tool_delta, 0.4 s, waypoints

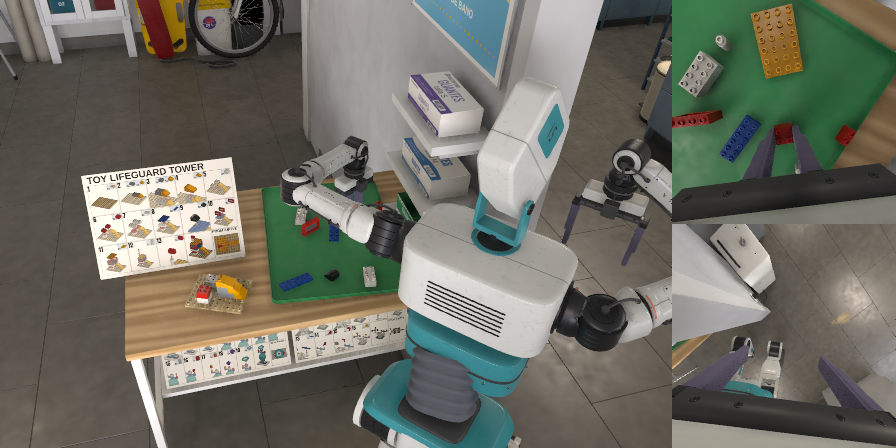R 635 943 1069, 0 100 0, 84 0 -54, 128. L 77 1223 1530, 0 100 0, 71 0 70, 30. Base. Camera 1246, 1 64 77, 100 -2 0

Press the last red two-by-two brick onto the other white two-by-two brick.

R500500500 L501494483500500499490 B500500500
